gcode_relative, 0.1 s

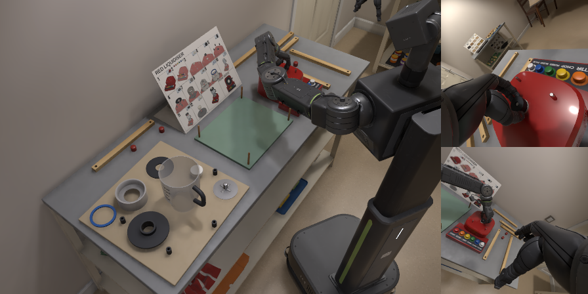R 449 -155 1285, 0 0 -100, 94 35 0, 81, tips 13 -10 103, 18 89 104, 3 90 105, -11 90 102, -24 88 86. L 644 67 962, 0 0 -100, -13 99 0, 25, tips 10 -21 104, 20 -59 106, 4 -58 106, -8 -35 47, -18 -34 43. Base. Camera -583 884 2051, 62 -26 -74, -40 -92 -1

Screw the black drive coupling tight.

T2 G91 G1 X0.5 Y-0.1 Z-0.3 A0.2 B-0.1 C3.5 S28.6
T2 M100 (index) 0.2 -2.3 0.1
T2 M100 (middle) -0.1 -1.2 -0.1
